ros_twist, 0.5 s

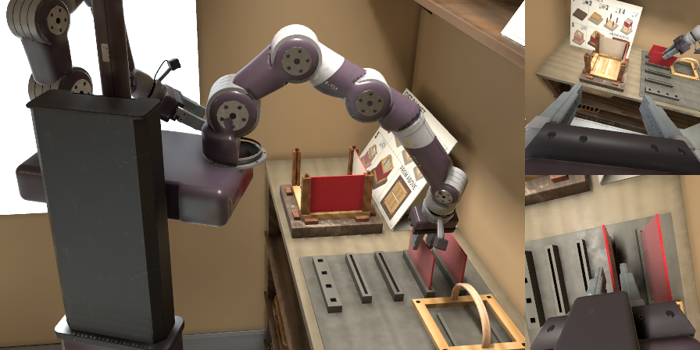R 253 -594 946, 40 15 -91, 34 -94 0, 26. L 335 -29 1170, 37 -75 -54, -90 -44 -1, 94. Base. Camera -1060 -523 1762, 87 21 -45, 24 -97 0

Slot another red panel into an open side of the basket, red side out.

right_twist: {linear: {x: 0.000, y: 0.000, z: 0.000}, angular: {x: 0.00, y: -0.01, z: 0.00}}
right_gripper: {position: 0.000}
left_twist: {linear: {x: 0.000, y: 0.000, z: 0.000}, angular: {x: 0.00, y: 0.00, z: 0.00}}
left_gripper: {position: 0.094}
cmd_vel: {linear: {x: 0.000, y: 0.000}, angular: {z: 0.000}}
